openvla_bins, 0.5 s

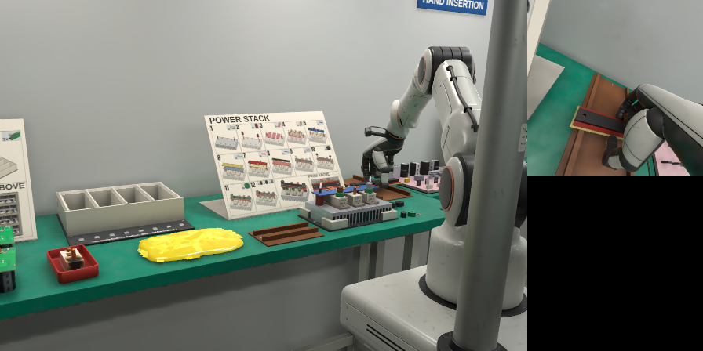R 374 40 1590, -1 98 20, -23 -20 95, 25, tips 23 34 155, 23 99 157, 9 62 105, -14 57 93, -30 55 85. Base. Camera 398, 2 -97 -22

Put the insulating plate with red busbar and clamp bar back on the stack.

128 128 128 128 128 128 14 128 129 128 128 126 127 128 128 123 128 128 125 129 129 125 128 128 128
